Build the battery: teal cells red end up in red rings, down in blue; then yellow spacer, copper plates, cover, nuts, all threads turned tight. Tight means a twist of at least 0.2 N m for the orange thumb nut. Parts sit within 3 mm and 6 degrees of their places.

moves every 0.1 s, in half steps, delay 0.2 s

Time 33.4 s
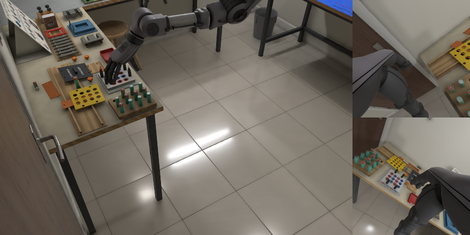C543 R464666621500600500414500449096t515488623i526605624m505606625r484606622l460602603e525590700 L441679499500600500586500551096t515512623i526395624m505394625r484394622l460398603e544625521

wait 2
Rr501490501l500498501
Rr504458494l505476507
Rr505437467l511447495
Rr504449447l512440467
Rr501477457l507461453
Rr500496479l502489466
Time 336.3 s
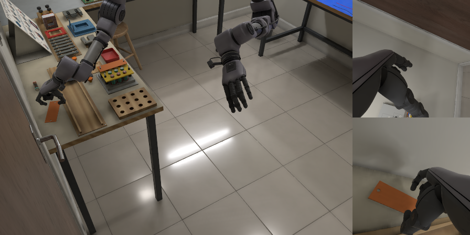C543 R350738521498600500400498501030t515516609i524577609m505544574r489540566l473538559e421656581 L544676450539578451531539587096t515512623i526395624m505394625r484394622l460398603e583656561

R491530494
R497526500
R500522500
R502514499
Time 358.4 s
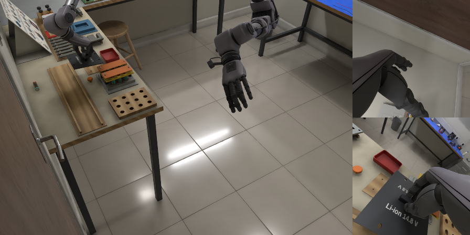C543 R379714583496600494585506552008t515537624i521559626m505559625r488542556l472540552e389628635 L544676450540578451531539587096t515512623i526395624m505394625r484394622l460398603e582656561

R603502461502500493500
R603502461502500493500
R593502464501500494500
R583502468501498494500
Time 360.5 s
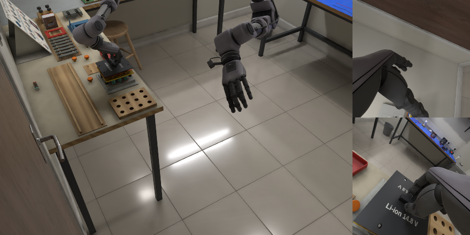C543 R413719578503600500585497552008t515537624i521559626m505559625r488542556l472540552e420650632 L544676450539578451531539587096t515512623i526395624m505394625r484394622l460398603e583656561

R500512500
hold
hold
hold
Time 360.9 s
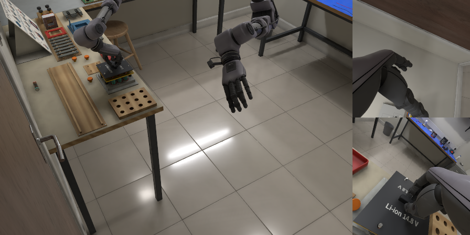C543 R413722578503600500585497552008t515537624i521559626m505559625r488543555l472541551e422651631 L544676450539578451531539587096t515512623i526395624m505394625r484394622l460398603e583656561

R500504500
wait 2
R503502500
R502502499
hold
R499500498
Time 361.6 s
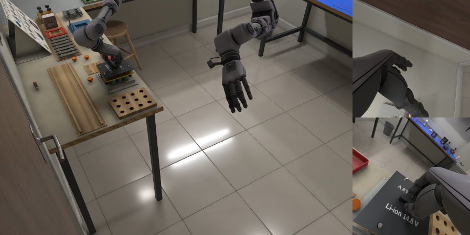C543 R413722578503600500585497552008t515536624i521559626m505559625r488543555l472541551e422651631 L544676450539578451531539587096t515512623i526395624m505394625r484394622l460398603e583656561

R497498500
hold
R498500501
hold
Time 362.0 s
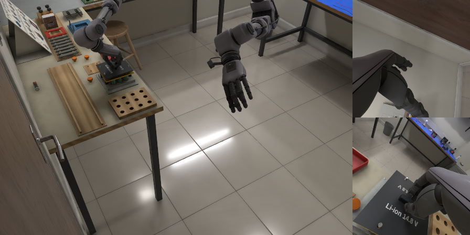C543 R413722578503600500585497552008t515536624i521559626m505559625r488543555l472541551e422651631 L544676450539578451531539587096t515512623i526395624m505394625r484394622l460398603e583656561

R500502500
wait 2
Rt501509498i500494498m500495498
Rt500503499i500498499m500498499
Rt500499500i500501500m500501500
hold
Rt500499500i500501500m500501500
Rt500499500i500501500m500501500
Rt500497500i500503500m500503500
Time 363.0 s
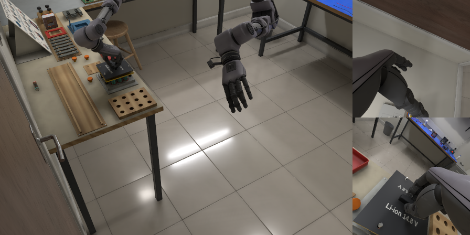C543 R413722578503600500585497552011t515535624i522561626m505561625r488543555l472541551e422651631 L544676450539578451531539587096t515512623i526395624m505394625r484394622l460398603e583656561

Rt500492500i501506500m500506500r500499503l500499502
Rt500487500i501508500m500509500r500499505l501498505
Rt500485500i501508500m500508500r500499506l501497505
Rt500487500r500499505l500498506
Ri500502500r500499505
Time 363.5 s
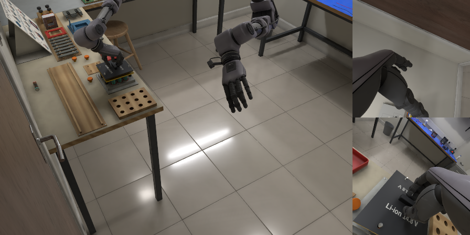C543 R413722578503600500585497552030t515524624i522569626m505569625r488542560l473538555e422651631 L544676450539578451531539587096t515512623i526395624m505394625r484394622l460398603e583656561

R500500500r500499504l500500503
R500490500r500499503
R500476500502502499500t500500501
R500466500500512500500t500505501
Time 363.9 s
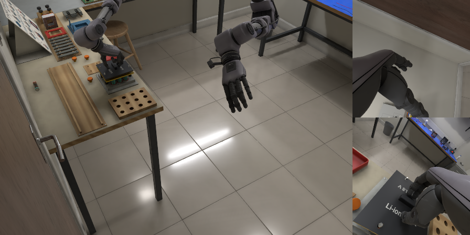C543 R413722578503600500585497552040t515517624i523571626m505571625r489540565l473538559e422651631 L544676450539578451531539587096t515512623i526395624m505394625r484394622l460398603e583656561

R500462500500524500500t500506501
R498462501500544500500t500505500
R497466500500564500500
R494470499500574500500
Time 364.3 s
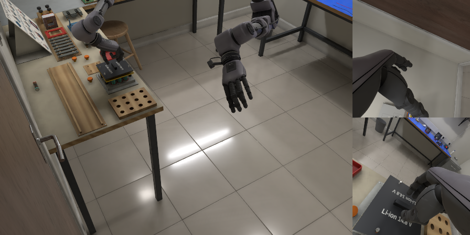C543 R413715578503600500592497540035t515521625i523571626m505571625r489540566l473538559e415646636 L544676450539578451531539587096t515512623i526395624m505394625r484394622l460398603e583656561

R489474496499576498500
R479484488499576498500
R464492482497576500500
R456496478497578500500
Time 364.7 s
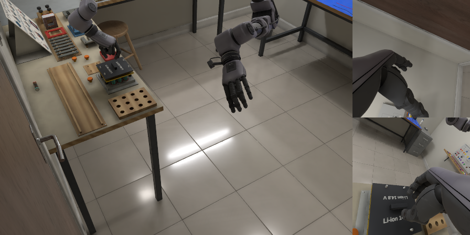C543 R411709577502600500599498487034t515523625i523571626m505571625r489540566l473538559e395625647 L544676450539578451531539587096t515512623i526395624m505394625r484394622l460398603e583656560

R452500476500576500500
R452502476500576500500
R451502477498576501500
R449500478500576503500
